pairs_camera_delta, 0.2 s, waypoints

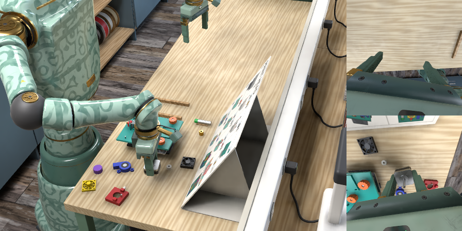R -61 144 1444, 6 79 61, -18 61 -77, 41. L 83 -307 1862, 7 79 61, -60 52 -61, 110. Base. Camera 1055, -6 -79 -61

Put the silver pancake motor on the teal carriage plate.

R: position x=+5 y=-42 z=-1 rotation rx=+0.5 ry=+1.5 rz=+1.3 grip=-7 | L: position x=+0 y=+0 z=+0 | base forward=+0 left=+0 turn_left=+0.0
